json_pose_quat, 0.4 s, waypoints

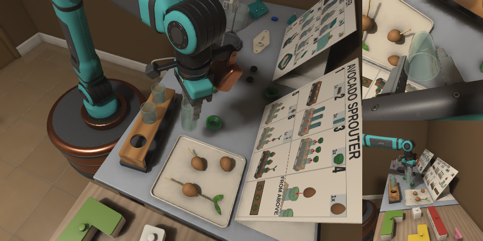R 661 -267 1041, 1 0 -100, -67 75 0, 44. Camera 762 -615 1474, -20 56 -80, 94 35 1
{"arm": {"position": [0.661, -0.267, 1.041], "rotation": [0.004, -0.356, 0.934, 0.000], "gripper": 0.044}}

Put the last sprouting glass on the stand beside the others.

{"arm": {"position": [0.538, -0.345, 1.026], "rotation": [0.001, -0.356, 0.935, -0.001], "gripper": 0.035}}
